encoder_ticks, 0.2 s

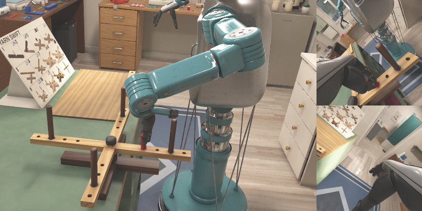R joints 44 124 -49 138 80 -33 38, 349 -419 1016, 0 0 -100, 100 0 0, 96, tips 15 -12 123, 21 106 124, 4 106 125. L joints 80 110 -94 88 133 -82 -115, 227 560 917, 1 1 -100, -13 99 1, 2, tips 14 -36 124, 22 -45 124, 6 -60 125. Torso joints 289. Base. Camera 75 1348 1436, 14 -88 -46, -98 -19 8
2554,3459,1490,3621,2954,1672,2479,96,15,-12,123,21,106,124,4,106,125,2960,3296,974,3047,3558,1114,737,2,14,-36,124,22,-45,124,6,-60,125,289,0,0,2048

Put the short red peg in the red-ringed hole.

2554,3459,1490,3620,2954,1671,2479,96,15,-12,123,21,106,124,4,106,125,2961,3296,974,3047,3558,1113,738,0,15,-38,124,23,-47,125,6,-58,125,289,0,0,2048
